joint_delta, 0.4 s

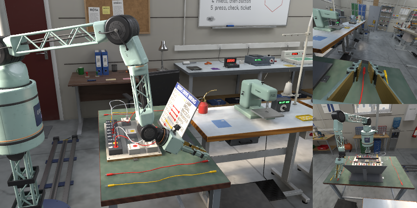R joints 28 76 97 148 54 5, 980 -343 855, 87 2 -50, 3 -100 0, 27. Torso joints 346. Base. Camera 489 -1459 1556, 20 92 -34, 98 -21 0

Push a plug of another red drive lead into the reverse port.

R496503499511500494500 B500500500
